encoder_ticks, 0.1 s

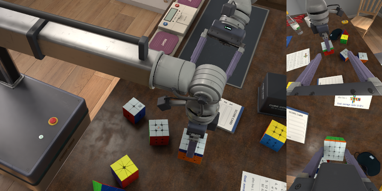R joints -4 233 233 2 -90 -5, 916 -102 877, 0 4 -100, 15 -99 -3, 61. L joints 3 226 238 54 -98 84, 890 29 975, -10 -80 -59, -99 12 1, 80. Torso joints 627. Camera 963 -490 1573, -26 54 -80, 90 43 0
2003,233,233,2071,1027,1996,61,2086,226,238,2657,929,3005,80,627

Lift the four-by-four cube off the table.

2023,230,230,2134,1041,1857,51,2086,227,238,2658,929,3005,80,627
